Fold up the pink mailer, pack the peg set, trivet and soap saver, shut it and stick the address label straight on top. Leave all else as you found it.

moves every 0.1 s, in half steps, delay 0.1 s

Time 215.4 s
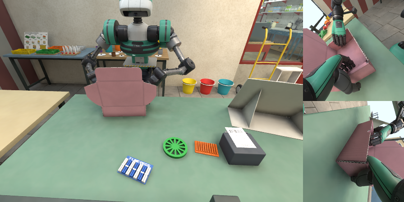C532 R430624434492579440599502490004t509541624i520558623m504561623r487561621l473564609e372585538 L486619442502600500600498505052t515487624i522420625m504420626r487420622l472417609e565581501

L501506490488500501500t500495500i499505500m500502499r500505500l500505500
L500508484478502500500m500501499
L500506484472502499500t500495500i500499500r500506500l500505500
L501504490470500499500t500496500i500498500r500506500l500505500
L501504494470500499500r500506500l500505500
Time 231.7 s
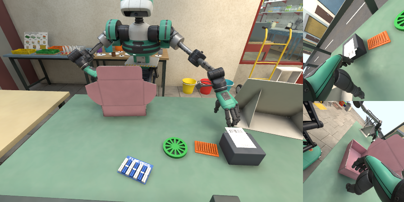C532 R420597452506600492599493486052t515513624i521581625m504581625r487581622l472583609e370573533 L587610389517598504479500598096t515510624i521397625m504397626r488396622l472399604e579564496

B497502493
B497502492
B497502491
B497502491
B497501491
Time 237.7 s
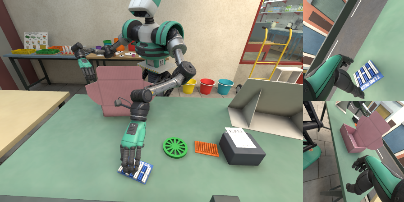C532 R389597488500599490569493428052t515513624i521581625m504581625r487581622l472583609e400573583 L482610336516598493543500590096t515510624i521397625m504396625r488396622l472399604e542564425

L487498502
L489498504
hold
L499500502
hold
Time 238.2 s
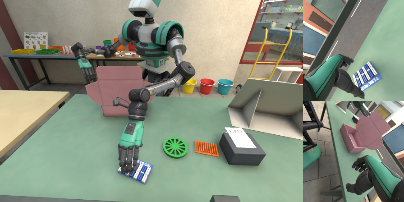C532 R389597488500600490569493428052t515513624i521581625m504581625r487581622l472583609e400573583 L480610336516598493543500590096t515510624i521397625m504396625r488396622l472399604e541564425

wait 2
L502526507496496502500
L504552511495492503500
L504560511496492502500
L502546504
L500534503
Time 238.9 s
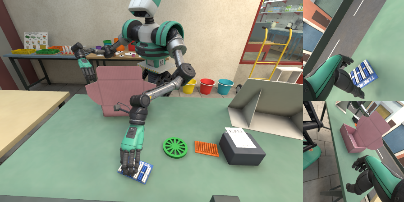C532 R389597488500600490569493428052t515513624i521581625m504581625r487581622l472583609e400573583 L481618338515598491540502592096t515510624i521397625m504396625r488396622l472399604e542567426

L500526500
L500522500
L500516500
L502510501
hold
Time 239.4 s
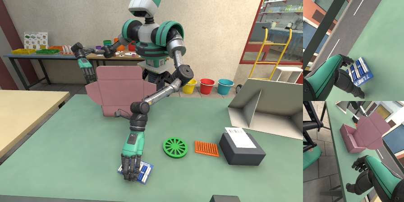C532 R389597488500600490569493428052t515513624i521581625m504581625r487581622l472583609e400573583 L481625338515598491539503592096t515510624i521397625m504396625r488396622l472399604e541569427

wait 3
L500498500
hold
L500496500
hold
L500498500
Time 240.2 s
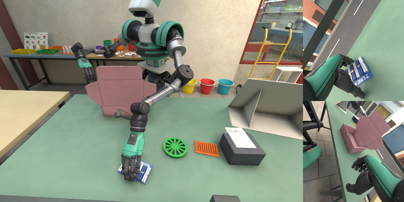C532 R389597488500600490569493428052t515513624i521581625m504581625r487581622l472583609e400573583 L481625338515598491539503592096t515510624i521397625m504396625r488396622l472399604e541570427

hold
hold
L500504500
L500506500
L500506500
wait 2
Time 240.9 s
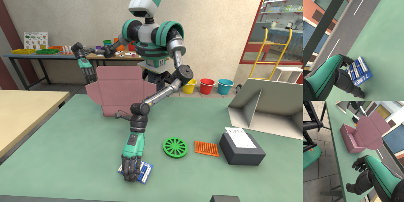C532 R389597488500600490569493428052t515513624i521581625m504581625r487581622l472583609e400573583 L481626338515598491539503592096t515510624i521397625m504396625r488396622l472399604e540570427

Lt501499500
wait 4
L500502500
hold
Lt501498500
hold
Lt500490501i500507500m500506500r500504500l500505502
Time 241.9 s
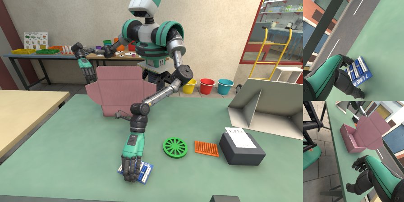C532 R389597488500599490569493428052t515513624i521581625m504581625r487581622l472583609e400573583 L481626338515598491539502592096t515510623i521397625m504396625r488396622l472399604e540570427

Lt500485501i500512500m500512500r500510500l500510504
L504502498t500483501i500512500m500513500r500511499l500511504
L505502497t501485501i500511500m500513500r500510499l500511502
L505504497t501485500i500513500m500512500r500511500l499509500
Lt501485500i500512500m500499500r500513500
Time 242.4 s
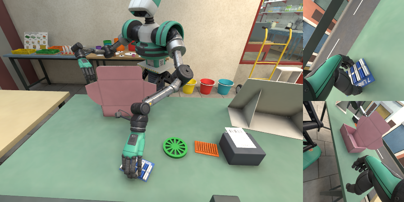C532 R389597488500599490569493428052t515513624i521581625m504581625r487581622l472583609e400573583 L481625338515598491539502592067t514495624i521413625m504412625r488410621l474418611e540570427

L504504498t501498500i499500500m501500500r500507500l499498498
Lt502491500i500503500m500502500r500501500
Lt502483500i499507500m500506500r500502500
Lt502478499i500510500m500506500
hold
Lr500502500
Lm500505499
Li499510499
hold
L501502498
L501496498
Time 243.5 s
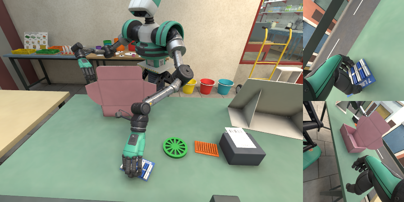C532 R389597488500599490569493428052t515513624i521581625m504581625r487581622l472583609e400573583 L481625338515598491539502592064t514494624i521415625m504414625r488419621l472417609e541569427

L501486498
L501472498
L501456498t501482497i500512499m500508499r500502500l500504500
L500440500
L493430515500508500500
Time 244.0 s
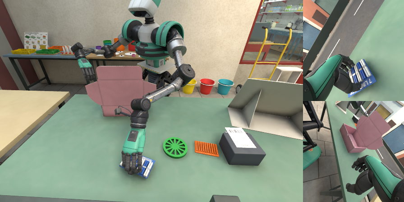C532 R389597488500600490569493428052t515513624i521581625m504581625r487581622l472583609e400573583 L482619337515598491539503592055t515487625i521417625m504416625r488421621l472420609e542568427

L479422540500522500500i500512499r500502500
L469420560500534500500
L465418568501538498500
L465418568501538498500e534470495
L463418566501538498500
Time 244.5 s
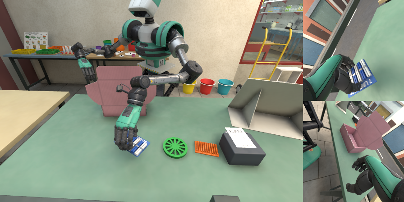C532 R389597488500600490569493428052t515513624i521581625m504581625r487581622l472583609e400573583 L476599349513598487559503581055t515487624i521418625m504417625r488422622l472421609e551564426

L465418568501538498500
L465418568501540498500
L466416566501540498500
L465416568501538498500
L465416568503538500500
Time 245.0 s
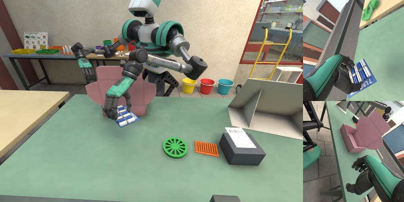C532 R389597488500600490569493428052t515513624i521581625m504581625r487581622l472583609e400573583 L467578366509598482583503556055t515487624i521418625m504417625r488422622l472421609e555557425

L463418566503538500500
L465418565501538498500
L463416566501540498500
L466416566501540498500
L466418566501538498500
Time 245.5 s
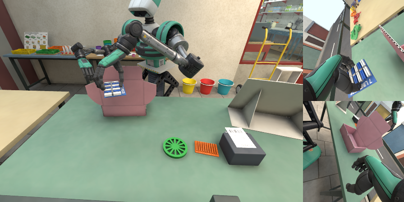C532 R389597488500600490569493428052t515513624i521581625m504581625r487581622l472583609e400573583 L458557382503598480597502525055t515487624i521418625m504417625r488422622l472421609e549553422

L468420565501538498500t499481497r500502500
L469424566501538498500
L479438567502538501500
L494458571500538500500
L515484571501538498500
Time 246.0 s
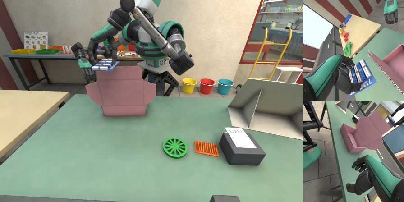C532 R389597488500600490569493428052t515513624i521581625m504581625r487581622l472583609e400573583 L451539399497598479600501491055t514487624i521418625m504417625r487421622l472421609e536549419

L536516574501536498500
L539530558501528498500
L525520529
L508506507501504498500
L500500500
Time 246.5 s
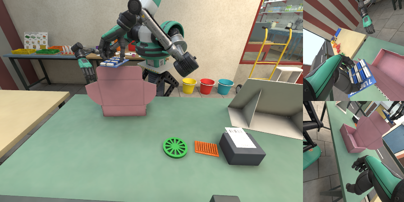C532 R390597488500599490569493428052t515513624i521581625m504581625r487581622l472583609e400573583 L457542413493598480595500468055t514487624i521418625m504417625r487422622l472421609e542551420

Lt501481498
B500499505
B499494518
B497488536
B496483552
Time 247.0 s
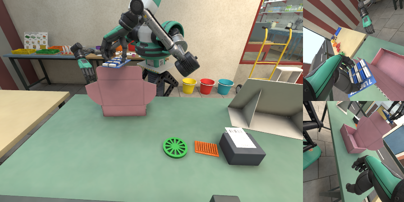C532 R391597485500600490571493430052t515513624i521581625m504581625r487581622l472583609e399573581 L461542412494598480596500471055t514488624i521418625m504417625r487422622l472421609e544551421

B496480561
B496479561
B496482553
B497488539
B499494520
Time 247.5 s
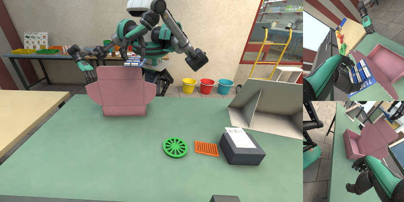C532 R398597473502599490583493445052t515513624i521581625m504581625r487581622l472583609e388573568 L481541415498598479600500491055t514488625i521418625m504417625r487422622l472421609e560551439

hold
Lt502481497i499511499r500503499
hold
hold
L478500542
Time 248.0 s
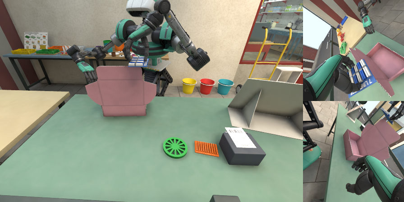C532 R399597471502600490585493447052t515513624i521581625m504581625r487581622l472583609e386573565 L483542414499598479600500493055t515487624i520418625m504417625r487424621l472421609e563551442

L456502581
L442502603500500500500
L441506597501496502500
L439530577505492504500
L443556551506488505500
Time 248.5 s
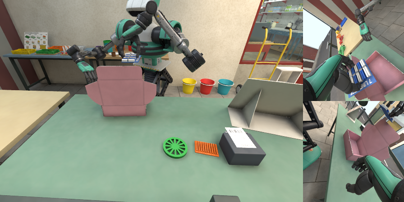C532 R399597471502600490585493447052t515513624i521581625m504581625r487581622l472583609e386573565 L471543434499598479600500495055t515487624i520418625m504417625r487424621l472421609e557553441

L459586526506490505500
L476604507
L486614500
L490614500
L490614500
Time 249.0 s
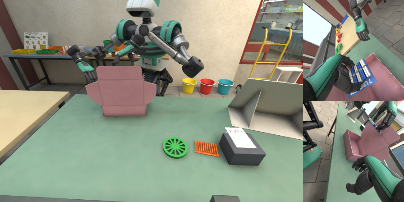C532 R399597471502600490585493447052t515513624i521581625m504581625r487581622l472583609e386573565 L463567439497599483600503501055t515487624i520418625m504417625r487425621l472421609e559563445

L490614500
L490614500
L492608498497500499500
L494570499
L498526501t500481497r500501500
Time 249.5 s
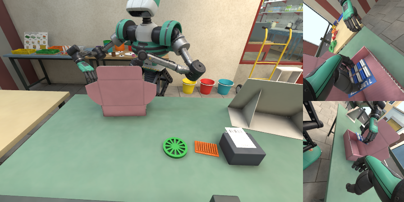C532 R399597471502600490585493447052t515513624i521581625m504581625r487581622l472583609e386573565 L460595439498598483600502501055t515487624i520418625m504417625r487425621l472421609e566571453

hold
hold
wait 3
L502496499
hold
hold
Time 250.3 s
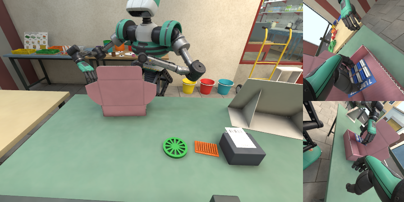C532 R399597471502600490585493447052t515513624i521581625m504581625r487581622l472583609e386573565 L460596439497598482600503501055t514487624i520418625m504417625r487425621l472421609e566572454

L500500500
hold
L498514501
L498536501
L498556501
L498564501
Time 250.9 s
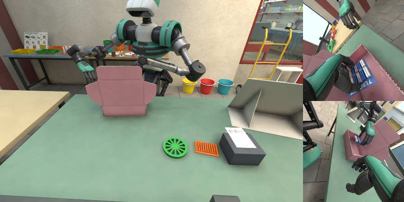C532 R399597471502600490585493447052t515513624i521581625m504581625r487581622l472583609e386573565 L460601438498598482600503501055t514487624i520418625m504417625r487425621l472421609e566573455

L500564500
L501564502
L501558502
L501546502
L501534502
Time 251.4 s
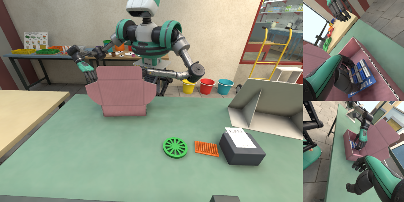C532 R399597471502600490585493447052t515513624i521581625m504581625r487581622l472583609e386573565 L459617439497598482600503501055t514487624i520418625m504417625r487425621l472421609e568577459

L503526501
L500518500
L500514500
L500508500
hold
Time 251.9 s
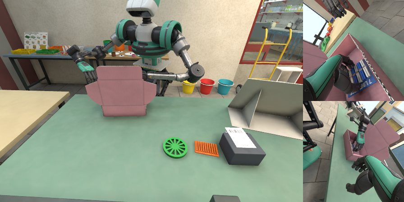C532 R399597471502600490585493447052t515513624i521581625m504581625r487581622l472583609e386573565 L459623439497598482600503501055t514487624i520418625m504417625r487425621l472421609e568579461

hold
hold
L500500500
L500502500
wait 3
Lt500491500i500506500m500503500
L500498500t501500500i500501500m500501500
Lt500501500i500499500m500499500r500499500l500499500
L500498500t500501500i500498500m500498500r500498500l500498500
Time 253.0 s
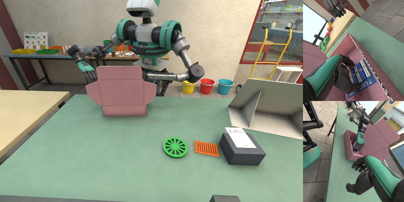C532 R399597471502600490585493447052t515513624i521581625m504581625r487581622l472583609e386573565 L459623439497598482600503501057t514489624i521417626m504417625r487426621l472421609e568579461

Lt500501500i500498500m500498500r500497500l500497500
L500496500t500502500i500497500m500497500r500496500l500496500
L500494500t500509500i500492500m500492500r500487501l500488499
L500488500t501513500i500487500m500487500r500481501l500485497
L500472500t501516500i500486500m500484500r500480500l500485494
L500454500m500491500r500486500
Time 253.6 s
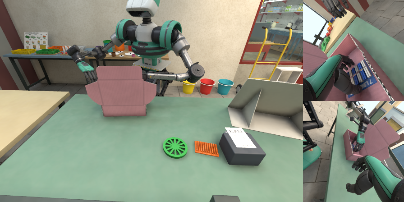C532 R399597471502600490585493447052t515513624i521581625m504581625r487581622l472583609e386573565 L459622439497598482600503501076t514498625i521407626m504407626r487411622l472407608e568578460

L500430500r500493500
L498414501501500497500
L497402499501500494500
L497406499
L497438499
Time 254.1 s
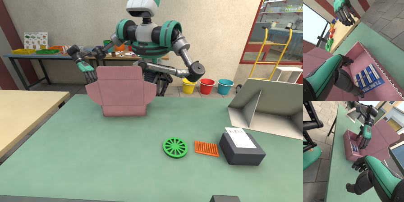C532 R399597471502600490585493447052t515513624i521581625m504581625r487581622l472583609e386573565 L459604439499598482600501501096t515509624i521398625m504398626r487397622l473402605e566574456

L500474500
hold
hold
Li500499500
Lt500503499i500495498m500498499
Lt499512495i500486494m500490496r500495498l499494497
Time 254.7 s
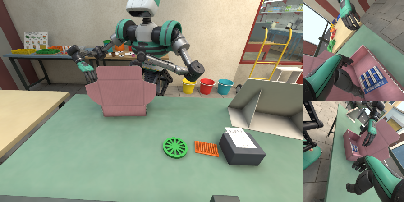C532 R399597471502600490585493447052t515513624i521581625m504581625r487581622l472583609e386573565 L459596439500598482600500501096t515509624i521398625m504398626r487397622l473402605e564573453

Lt498520489i500476486m500485492r500487493l499489494
Lt501523485i500477485m500478486r500477487l498482487
Lt499515489m500485490r501482489l498483486
Lt501507494i500493493m500488492l498484485
Lt500503496r500493494
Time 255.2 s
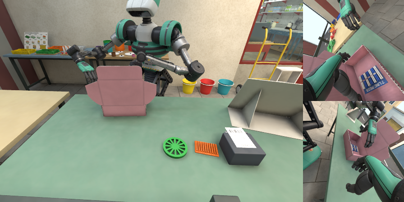C532 R399597471502600490585493447052t515513624i521581625m504581625r487581622l472583609e386573565 L459596439500598482600500501096t515534610i521373611m504375612r487376610l471385594e564573453

Lm500497497l499494493
L503494501t500496503i500505504m500504503r500504503l501504504
L514462500t500490508i500511509m500511508r500509508
L527428501t500493507i500502501m500501500r500506505l501504504
L537406501t500495503i500503501m500501500r500505504l501503503
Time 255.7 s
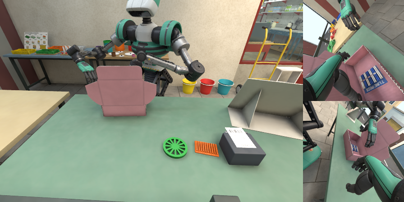C532 R399597471502600490585493447052t515513624i521581625m504581625r487581622l472583609e386573565 L461593439500598483600500501096t515532611i521375612m504375613r488375610l471380589e565572453

L538404503t501500500i500505504m500504504r500504503
L539404500t500499500i500504504m500504504l501502503
L537404497500502500500t500499501i500504503m500505504l500502502
L538406491t500498501
L537406487499504498500
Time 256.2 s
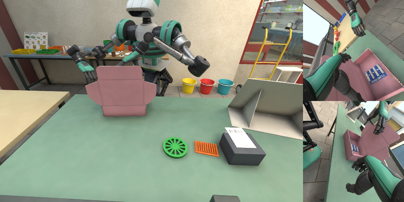C532 R399597471502600490585493447052t515513624i521581625m504581625r487581622l472583609e386573565 L470570439499598482600501500096t515527614i521381616m504379616r488381615l472384594e569562449

L535410473499504498500i500502501
L532416458499506498500t500494503i500505502m500503501
L531426442499506498500t500499501i500501500m500501500
L530438428497506499500t500494503i500502501m500502501
L531456418t500502499i501497499m500499500
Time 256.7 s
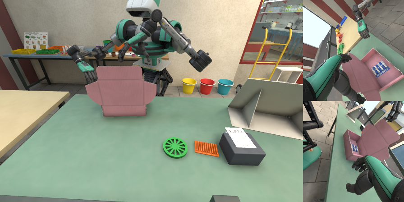C532 R399597471502600490585493447052t515513624i521581625m504581625r487581622l472583609e386573565 L479548430499598480600500495096t515522617i521385618m504383618r488381615l472387596e567553445

L530474416500502500500
L520488445500502500500
hold
L500498500
hold
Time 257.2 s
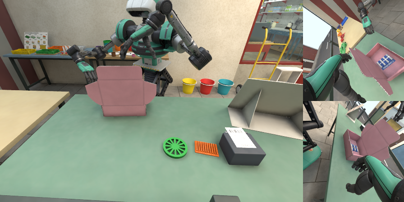C532 R399597471502600490585493447052t515513624i521581625m504581625r487581622l472583609e386573565 L485542415498598480600500492096t515524616i521383617m504382618r488381615l472386595e566550443

B500499501
B504494505
L500500500 B511485511
B519474519
B526464527
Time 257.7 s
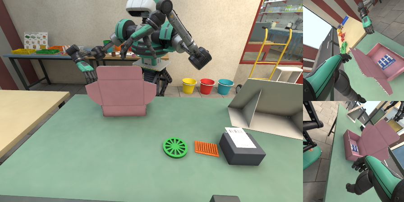C532 R398596470502600490585494448052t515513624i521581625m504581625r487581622l472583609e383573564 L485541415498598479600501494096t515524616i521383617m504382618r488381615l472386595e564550444

B532456533
B536451537
B539447540
B540446541
B538448540
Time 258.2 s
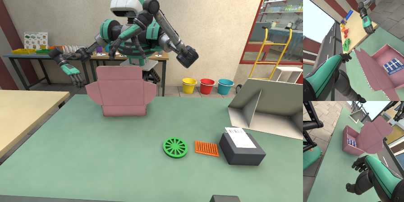C532 R379597457503599491591493459052t515513624i521581625m504581625r487581622l472583609e354573549 L471541412501598479600500506096t515524616i521383617m504382618r488381615l472386595e548550451

B535452537
B531458532
B524466525
B516477517
B508487509
